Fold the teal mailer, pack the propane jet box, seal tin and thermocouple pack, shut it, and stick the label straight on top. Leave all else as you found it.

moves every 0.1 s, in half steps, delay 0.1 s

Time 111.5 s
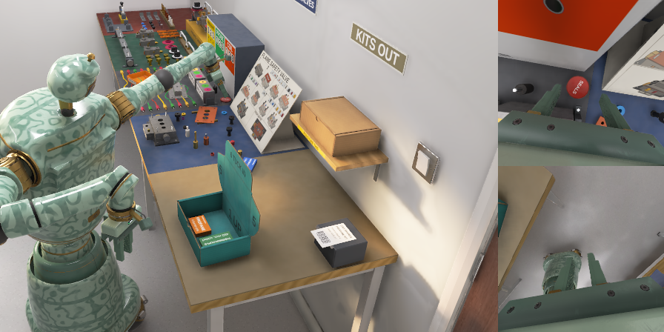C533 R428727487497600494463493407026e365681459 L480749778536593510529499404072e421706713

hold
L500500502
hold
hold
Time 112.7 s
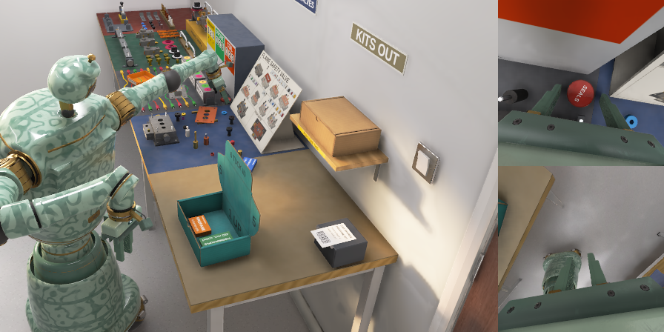C533 R428727487497600494463493407026e365681459 L482757780536593511529500404072e428703709

hold
hold
hold
L505518495499500496500e481518512
L508520500500500492500e455524518
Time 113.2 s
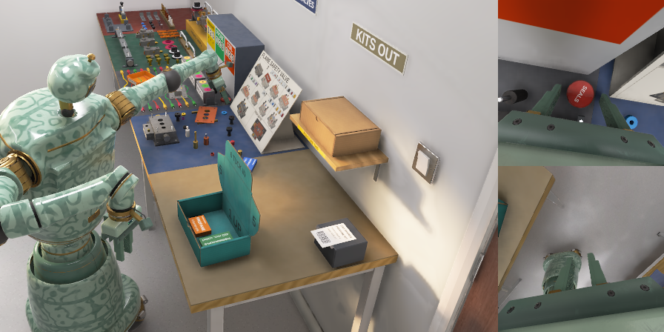C533 R428727487497600494463493407026e365681459 L482757780536593511529500404072e428703709

L501504506502500492500
hold
L500496500500500498500
hold
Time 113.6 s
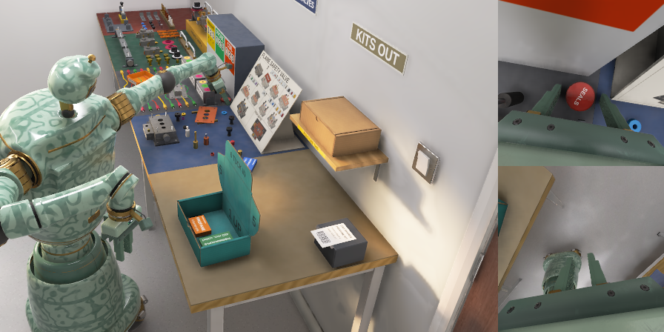C533 R428727487497600494463493407026e365681459 L483759780540591512529500404072e422706712

hold
L500500500500500500476
hold
hold
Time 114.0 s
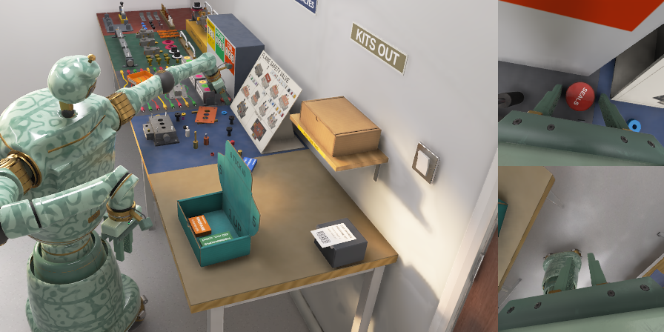C533 R428727487497600494463493407026e365681459 L483759780540591512530500404050e422707712

hold
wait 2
L499474498
L495446495
L490426491
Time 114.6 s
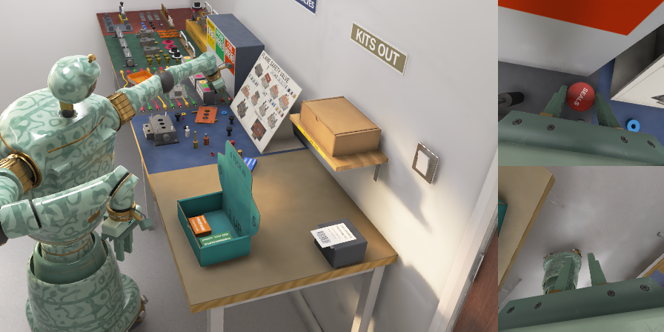C533 R428727487497600494463493407026e365681459 L483757780540591512529500404050e420706713

L489418485
L492430463500502500500
Re500498500 L494450439500504502500e447524514
L495470419500506502500
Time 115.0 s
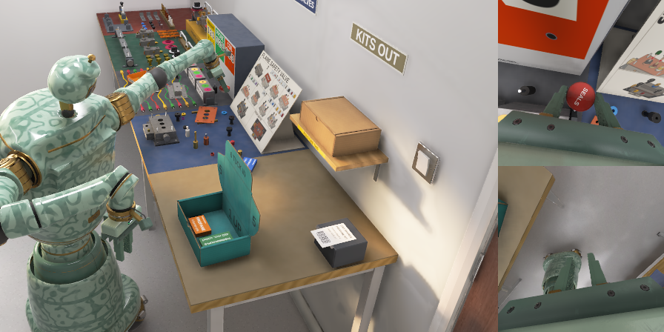C533 R428727487497600494463493407026e365681459 L481741775540591513529500404050e412705716

L496484404500508502500
L494492396499510504500
L495494394497510503500e460514505
Re500504498 L497494394497508503500e473512502
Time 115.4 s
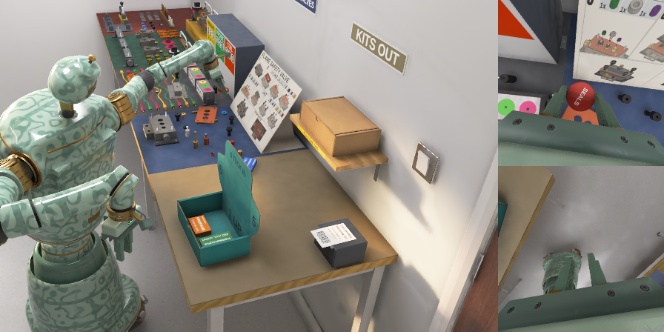C533 R428727487497600494463493407026e365680459 L480736752539591512523502403050e397711718

L499494395497510503500
L497496394497510503500
L497494394497510503500
L494494396497508503500e496494501
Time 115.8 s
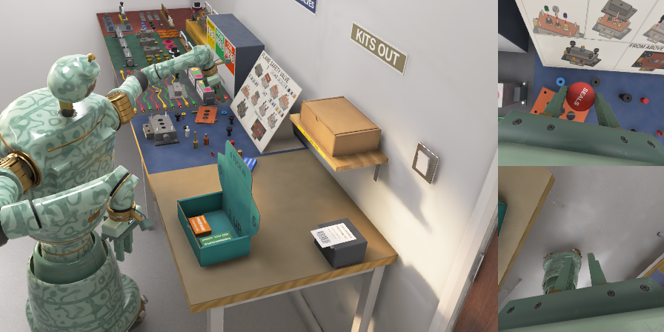C533 R428727487497600494463493407026e365681459 L481734732538592509518502402050e393710718

L497492394497508503500e504494501
L499492393498510501500e512486501
L497494394499510504500e516482502
L497494394497510503500e529480499
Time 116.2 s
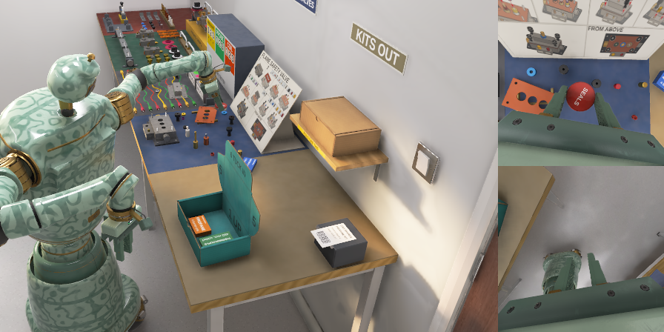C533 R428727487497600494463493407026e365681459 L480732707538592506511503401050e395707718

L497494394497508503500e535482498
L497494394497508503500e540482497
L497492394498510501500e549480493
L497492394500510502500e560484490
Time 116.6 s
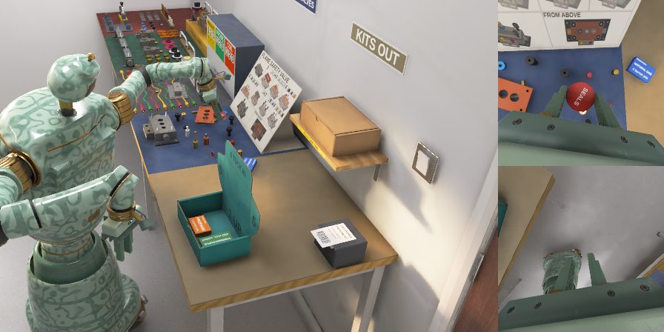C533 R428727487497600494463493407026e365681459 L480731687536593504506502400050e401703718

L496492396500508502500e567486485
L496492396499508504500
L496490396497510503500
L496492396498510501500
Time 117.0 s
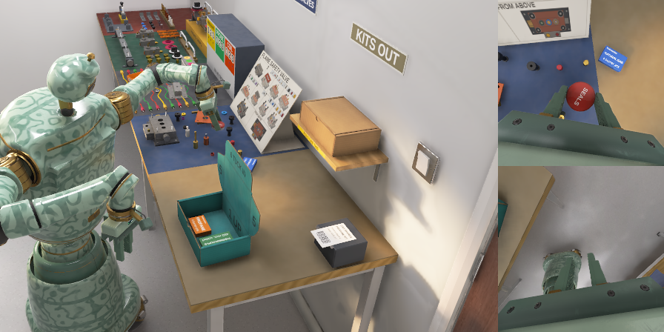C533 R428727487497600494463493407026e365681459 L480729664535594502499503400050e416700715

L496492404500508502500
L498494442
hold
L498498501
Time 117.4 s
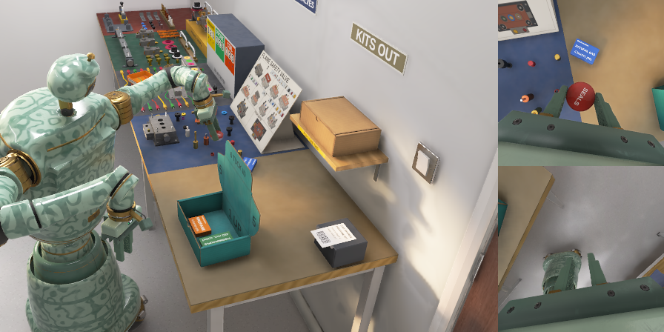C533 R428727487497600494463493407026e365681459 L480728645534594500494502400050e432698707

hold
hold
hold
B500498502
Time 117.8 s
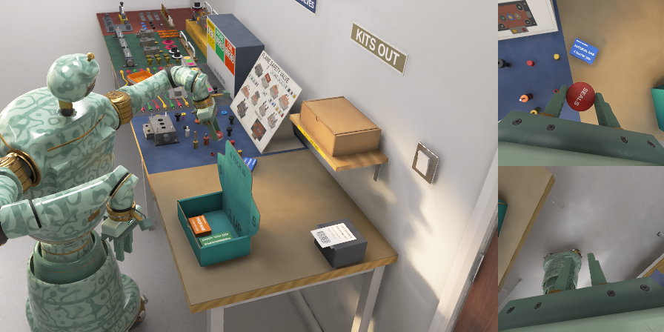C533 R428727487497600494463493407026e365681459 L480728645534594499494502400050e432698707

B500493508
B500485516
L499498498 B501477524
B502469532
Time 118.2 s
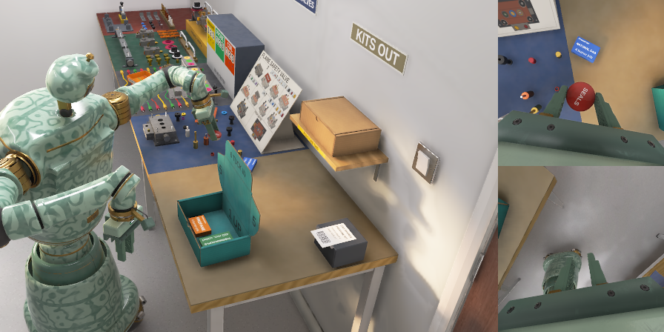C533 R430727486497600494466493406026e367681456 L477728645534594500496502400050e428698706

B502462539
B502456545
B503450551
B503445557
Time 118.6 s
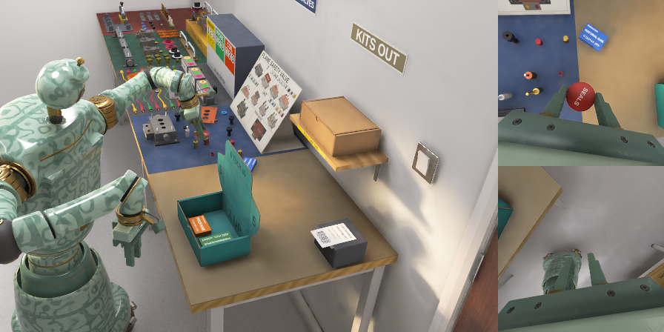C533 R436727482498600494477493403026e378681445 L465728645534594504508502400050e409698700

B504442561
B504439564
B505437566
B505435567
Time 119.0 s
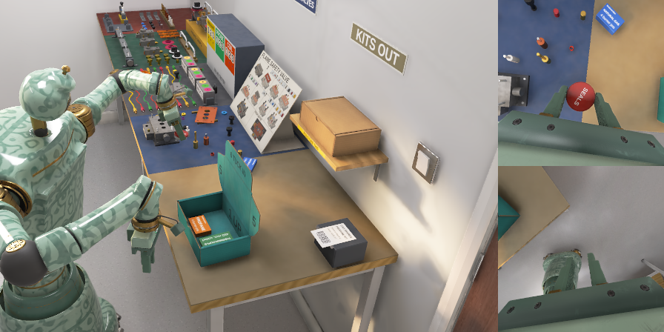C533 R449727477499600493498493400026e403681426 L442728642532594511529502404050e372698682

B505435567
B505436566
B504439564
B504442561
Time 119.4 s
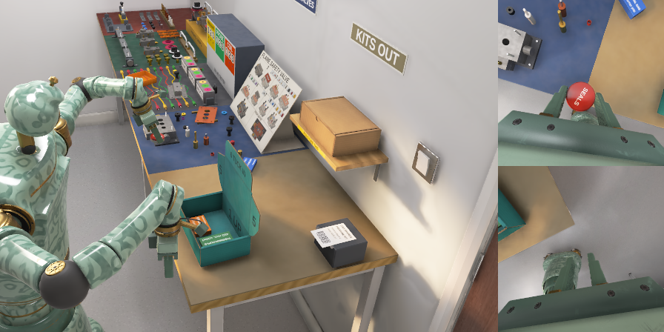C533 R461727474501600493516493402026e421681417 L424727636529594517546502411050e351698665

B504445557
B503449552
B502455547
B502462540
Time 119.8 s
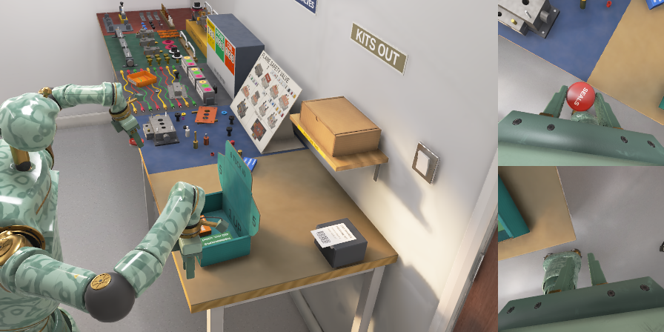C533 R473727474502600494533493406026e444681411 L408728626526594522561502421050e331698642

B502469533
B501476525
B500483517
B500491509
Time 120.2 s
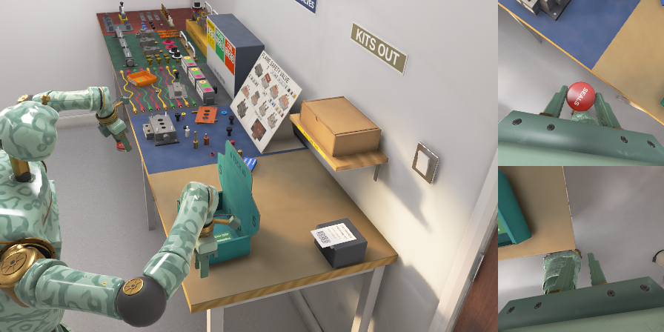C533 R480727475502600494543493410026e458681410 L399728620523594524569502427050e321698627

hold
hold
hold
hold
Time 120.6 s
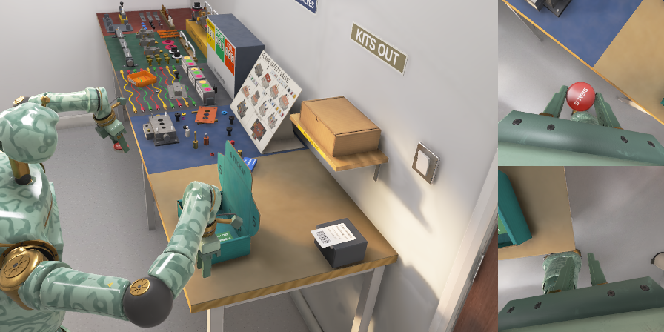C533 R481727475502600494545493411026e460681409 L398728619523594525570502429050e319698625

L534500471500504502500
L569502445500510502500
L583504436500512502500
L580504435498510501500
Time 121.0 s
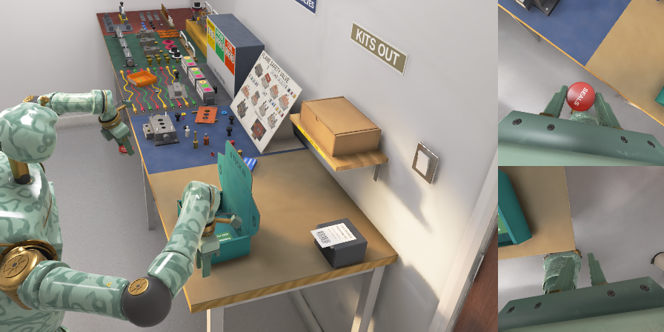C533 R481727475503600494545493411026e460681409 L405728613523594524567502426050e330697627

L577504436498510501500
L579504437498510501500
L581504437498510501500
L579502437498512500500
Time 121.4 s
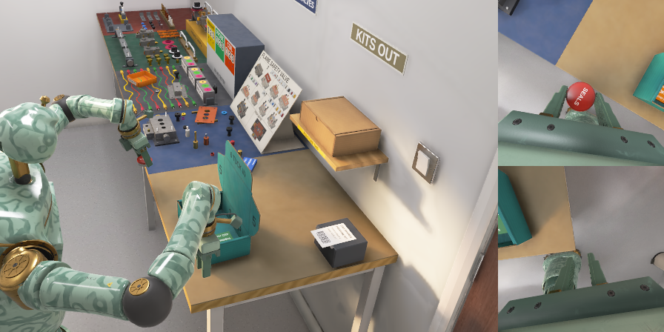C533 R481727475503600494545493411026e460681409 L424729599523595520561502421050e354696627

L580500435498512500500
L580500435498512500500
L579500437498512500500
L579500437498510500500
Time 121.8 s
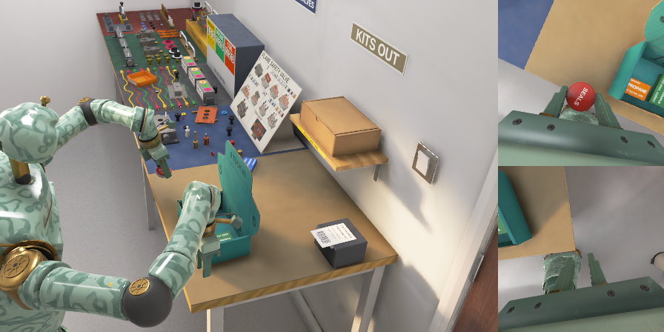C533 R481727475503600494545493411026e460681409 L444730583523596517553502415050e381695618

L579502437498510500500
L579504437498512500500e576512440
L579508439498512500500e573520435
L580512441498510500500
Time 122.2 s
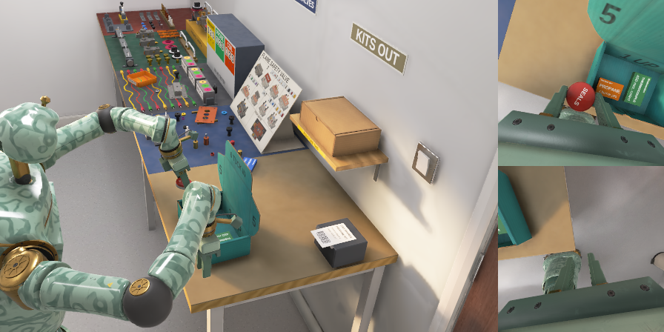C533 R481727475503600494545493411026e460681409 L462731569523596514546501411050e398697605

L577522445498510500500
L571534453498510500500
L557556479
L541574502499502498500
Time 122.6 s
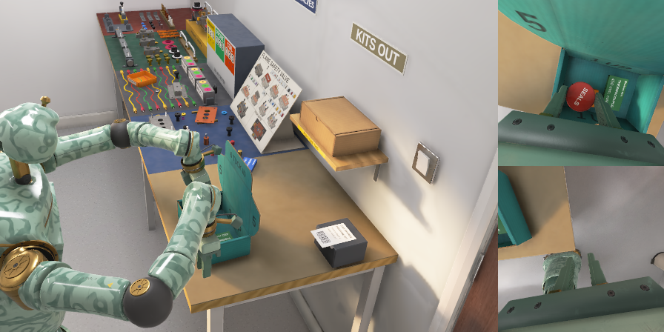C533 R481727475503600494545493411026e460681409 L479737558523597511540501408050e409703591

L532582514
L527578515
L518562511
L507542506
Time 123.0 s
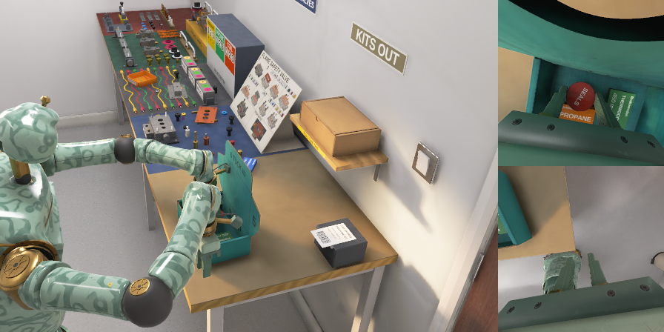C533 R481727475503600494545493411026e460681409 L486755560523597510539500408050e410713588

L501522504
hold
hold
hold
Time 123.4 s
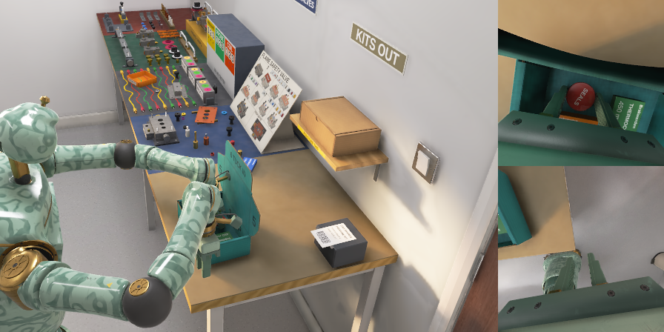C533 R481727475503600494545493411026e460681409 L486758560524597510539500408050e410714587

R516492518510482502540 L499504504500500500516
R534484537519462505500 L497500503
R539482542522456503500 L495474503
R537480542523456499500 L492442498
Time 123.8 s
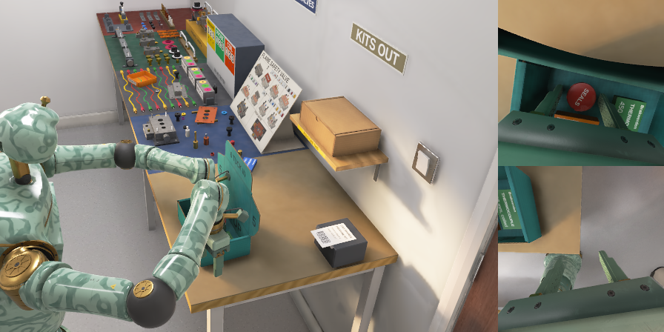C533 R487725482500600505564504423066e462685412 L486756561524597510539500408066e410713588

R536480540523458497500 L479420493
R538482540523458497500 L465414490500502500500
R537482542524458495500 L463420499498510500500
R539480542526458494500 L468430515496520499500
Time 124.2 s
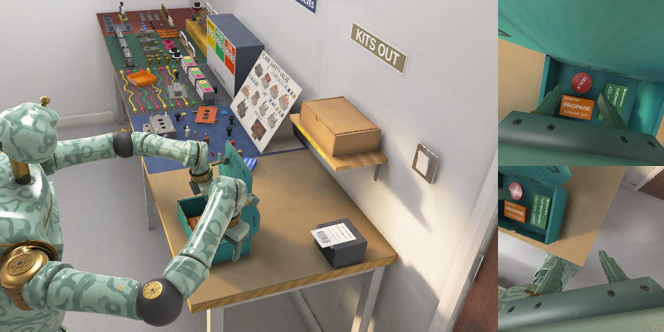C533 R494721489497598520583514446066e464688416 L481741559525596509537500407066e409706591

R540478540525458490500 L471442536494534499500
R540478540526460488500 L473454553492546498500e464510547
R539478542526460488500 L473460561491550494500
R539480542526460486500 L475462562492548492500
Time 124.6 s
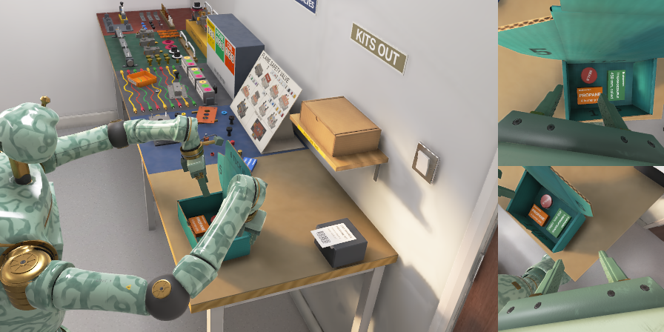C533 R503716499494592538596515478066e466693423 L474729568528596497510494401066e402703600

R537480542527462484500 L477464560492548490500
R533480541525464481500 L482466559493548488500
R525492541520470484500 L486470558495548488500
R515508541515480487500 L493472556495548486500
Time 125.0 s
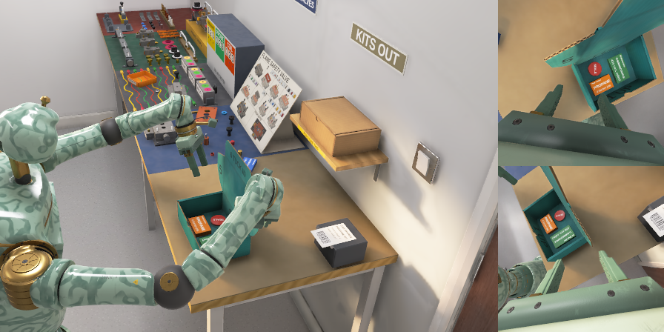C533 R512713509490584553599504511066e468697435 L470720583532592479467489406066e392706610

R503526538510490492500 L503476546494546484500
R496538532 L511476540494546482500
R496526517 L520476527495546478500
R499508504 L527476517497544479500
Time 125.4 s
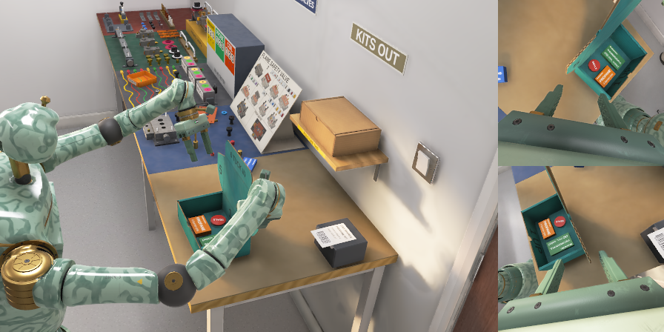C533 R512719516491582556599500516066e468702439 L472715592534586462435492424066e393707609

L531488501498536481500
L534502488500526484500
R498498500 L530526478500512490500e523524473
L521538474
